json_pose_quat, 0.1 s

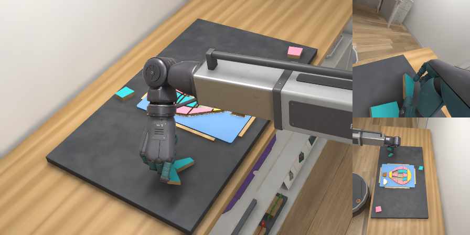R 629 36 57, 0 0 -100, -26 97 0, 16, tips 17 23 105, 16 77 105, 7 32 71, -8 28 65, -17 31 57. Base. Camera 290 603 830, 35 -65 -68, -91 -40 -8
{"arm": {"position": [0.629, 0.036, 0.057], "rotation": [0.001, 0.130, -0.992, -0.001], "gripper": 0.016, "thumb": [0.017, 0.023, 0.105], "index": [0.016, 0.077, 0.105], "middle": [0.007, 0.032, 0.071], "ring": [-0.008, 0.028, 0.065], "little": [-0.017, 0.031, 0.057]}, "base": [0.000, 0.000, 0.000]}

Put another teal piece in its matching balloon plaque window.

{"arm": {"position": [0.629, -0.002, 0.062], "rotation": [0.004, -0.007, -1.000, -0.004], "gripper": 0.001, "thumb": [0.017, 0.027, 0.104], "index": [0.017, 0.072, 0.104], "middle": [0.007, 0.032, 0.070], "ring": [-0.008, 0.029, 0.064], "little": [-0.016, 0.031, 0.057]}}
